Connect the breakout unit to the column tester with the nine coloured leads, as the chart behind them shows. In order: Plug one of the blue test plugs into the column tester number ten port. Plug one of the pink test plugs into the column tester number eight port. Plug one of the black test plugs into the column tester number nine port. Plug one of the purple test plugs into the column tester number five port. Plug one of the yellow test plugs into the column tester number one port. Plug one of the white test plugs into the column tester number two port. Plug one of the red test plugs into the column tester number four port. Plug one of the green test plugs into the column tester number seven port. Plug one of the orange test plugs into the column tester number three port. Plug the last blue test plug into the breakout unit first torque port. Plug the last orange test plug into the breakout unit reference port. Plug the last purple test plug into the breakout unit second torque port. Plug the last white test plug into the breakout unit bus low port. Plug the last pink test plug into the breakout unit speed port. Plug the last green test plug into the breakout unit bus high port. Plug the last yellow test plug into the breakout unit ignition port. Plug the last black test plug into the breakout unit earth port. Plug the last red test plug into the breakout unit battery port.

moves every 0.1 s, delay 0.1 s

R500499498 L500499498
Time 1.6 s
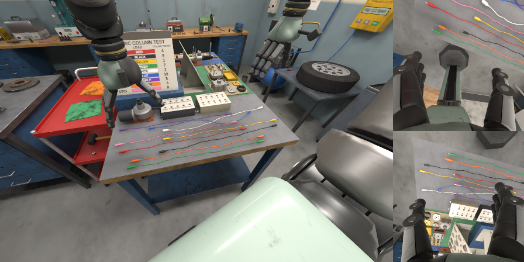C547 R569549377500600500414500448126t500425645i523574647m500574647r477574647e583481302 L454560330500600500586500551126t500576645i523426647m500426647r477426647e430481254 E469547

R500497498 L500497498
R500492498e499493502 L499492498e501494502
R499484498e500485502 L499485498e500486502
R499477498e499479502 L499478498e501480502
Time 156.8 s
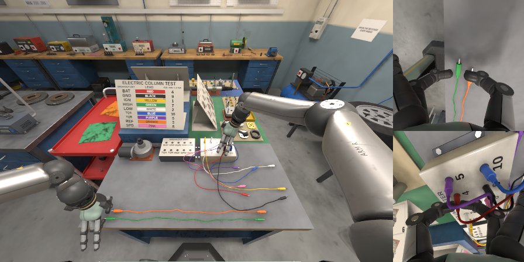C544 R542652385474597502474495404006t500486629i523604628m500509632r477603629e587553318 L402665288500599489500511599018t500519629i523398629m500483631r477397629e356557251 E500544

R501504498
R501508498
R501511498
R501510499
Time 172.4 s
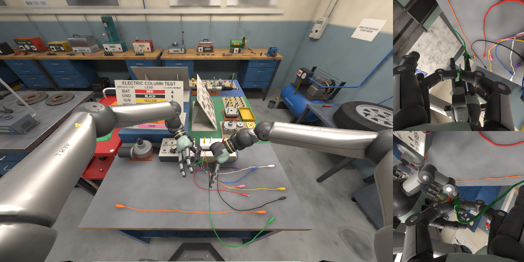C544 R502630332418554482549551430011t500484629i523603629m500512631r477603629e618561298 L499632332550550429550550571004t500513628i523423645m500491630r477423645e429557321 E500544

Rm500495500
Rm500495500
Rt500508496i500498502m500490494r500499501
Rt500516492i500495505m500481486r500496503
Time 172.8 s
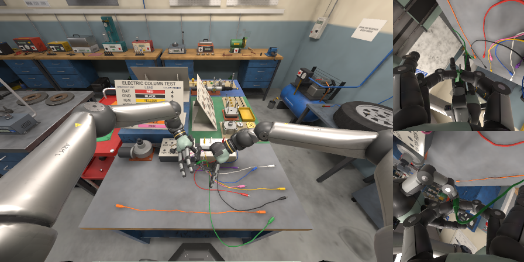C544 R502630332418554482549551429009t500481629i523603629m500508631r477603629e618561298 L499632332550550429550550571004t500512628i523423645m500491630r477423645e429557321 E500544

Rt500521488i500494505m500474478r500493506
Ri500494505r500494505
Ri500494505r500494505
Rt500519488i500494505r500494505
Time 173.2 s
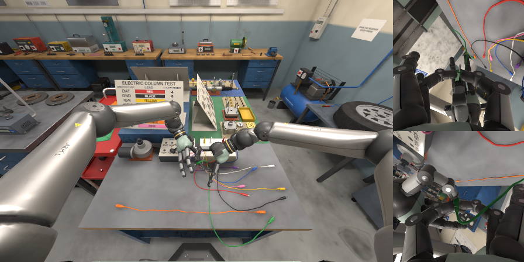C544 R502630332418554482549551429006t500485629i523596634m500508631r477596635e618561298 L499632332550550429550550571004t500512628i523423645m500491630r477423645e429557321 E500544

Ri500493505m500472477r500494504
hold
Rt500519487r500496502
Ri500497502r500495503
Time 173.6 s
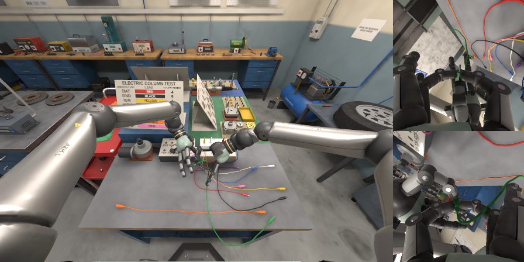C544 R502630332418554482549551429006t500485629i523589640m500508631r477589639e618561298 L499632332550550429550550571004t500512628i523423645m500491630r477423645e429557321 E500544

Ri500497502r500494503 Lt500485490m500523483
Rr500494503 Lt500493496m500512494
L500499498500500499500t500501500m500501500
Rr500495502 Lm500500501
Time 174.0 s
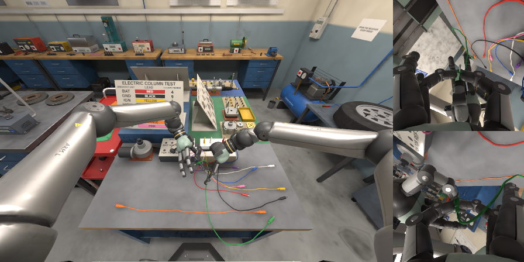C544 R502630332418555482549551429006t500485629i523587642m500509631r477583643e618561298 L499632332550550429550550571005t500513628i523423645m500491630r477423645e429557321 E500544

Lm500500499
Lt500501499m500500499
L499500498t500502499m500499499
L495501500t500506500i500495498m500494500r500495498
L488503503t500506501i500486492m500493500r500485492
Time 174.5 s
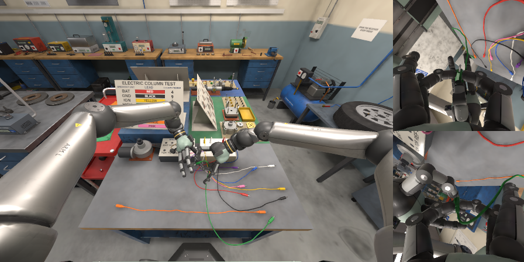C544 R502630332418554482549551429006t500485629i523586642m500509631r477579644e618561298 L499632332550550429550550571009t500515627i523423645m500489630r477423645e429557321 E500544

R500499501500501499500 L476505504502500501500t500503501i500481489r500483491
R501499503499503498500e498495503 L463507503503500503500t500500501i500484489m500498500r500485490
R503499508497507495500 L454508494506499506500i500489491r500489492
R506499512495511492500 L452507483509498509500i500496496r500496496
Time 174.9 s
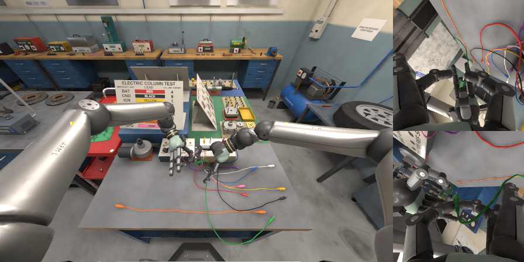C544 R502630333418555484548550428006t500485629i523586642m500509632r477579644e617560298 L490634334549553431549549572019t500519628i523404635m500482630r477405636e426555320 E500544

R507498515494513490500 L451505476511498511500i500492493r500493494e438491479
R508499516493514489500 L450504473512498512500r500496496e442487474
R509499517493514489500 L452504474512498512500r500497497
R510499518493515489500 L454505475511498512500i500497497
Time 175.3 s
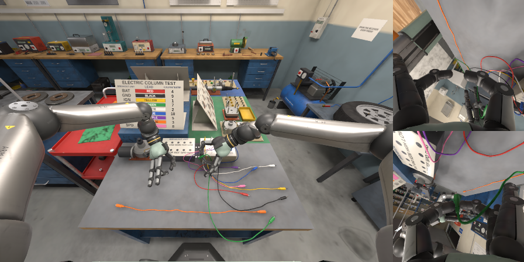C544 R507630341426566493539535415006t500485629i523586642m500508632r477579644e618557299 L466637325541572443538543582018t500519629i523399630m500483630r477399630e399551311 E500544

R510500519493515489500 L454506475511498512500i500499499r500499499
R510500519493514489500 L453506476512498511500
R509500518493514489500 L451506475512498512500i500498498
R508499518494514489500 L452505474511498512500
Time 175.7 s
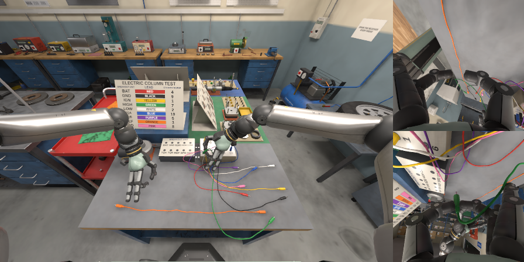C544 R511631350437577500523520405006t500485629i523586642m500508632r477579644e614553302 L445641315529586458529534590018t500519629i523399631m500483630r477398629e380548297 E500544

R509499518494515489500 L453505474511498512500
R510498519493515488500 L453506474511498512500e474498461
R510499518493515488500 L453508475511498512500
R509499519493514489500 L453510477511498512500
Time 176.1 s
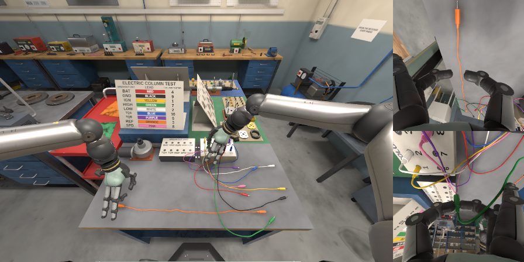C544 R516631358451587504504507400006t500485629i523586642m500508632r477579644e608549307 L424644304514596474521522595018t500519629i523399631m500483630r477398629e366547279 E500544

R509501518493514489500 L459516481510498511500
R509500518493514489500 L466523487509499509500
R509505517494513490500 L478531495505499506500
R508513515495511492500 L491536504502499503500
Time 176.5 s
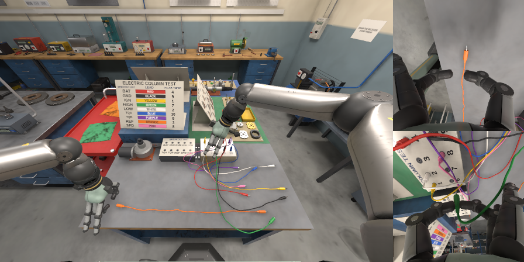C544 R520631367466594503484497401006t500485629i523586642m500508632r477579644e598545313 L407653298500599488517512598018t500518629i523399631m500483630r477398629e359551262 E500544

R506523510497508494500 L499532507
R504530505 L502523506
R502527500500501499500 L502511502
R501520498 L501502499501500500500
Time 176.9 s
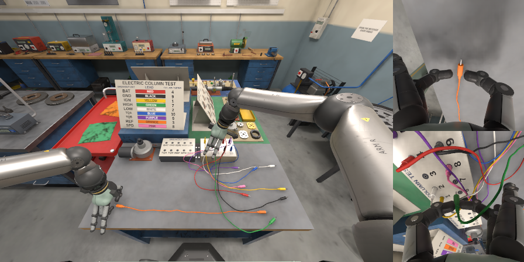C544 R522643370473596501474494404006t500485629i523586642m500508632r477579644e590548316 L406665300499599488516512598018t500518629i523399631m500483630r477398629e360555266 E500544

R500511498
L501499498
R501500499
hold
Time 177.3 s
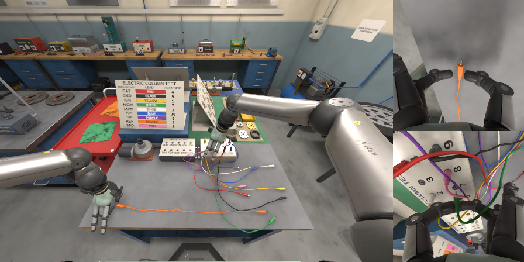C544 R522647370474596502474495404006t500485629i523586642m500508632r477579644e589551317 L406665300499599489516511598018t500518629i523399631m500483630r477398629e360555267 E500544

hold
hold
hold
R503499499 L502498499
